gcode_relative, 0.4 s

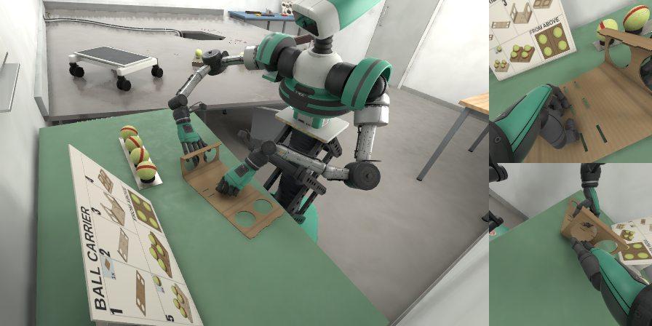R 468 -228 -4, 2 6 -100, 21 98 7, 23, tips 56 104 74, 25 139 101, 2 145 110, -18 145 97, -40 123 85. L 497 16 -5, 2 -26 -97, -100 1 -2, 12, tips 16 -28 102, 18 -66 105, 7 -43 72, -10 -40 65, -21 -40 58. Base. Camera 954 477 613, -60 -52 -60, -71 70 10

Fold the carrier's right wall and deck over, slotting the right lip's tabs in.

T1 G91 G1 X0.0 Y7.5 Z1.7 A0.3 B0.1 C0.2 S34.2
T1 M100 (thumb) -0.6 -0.3 -0.4
T1 M100 (index) 1.9 4.1 -4.7
T1 M100 (middle) 1.1 2.0 -3.9
T1 M100 (ring) 0.4 -0.3 1.0
T2 G91 G1 X0.0 Y0.0 Z0.0 A0.0 B0.0 C0.0 S17.1
M100 (base) 0.1 0.2 0.1
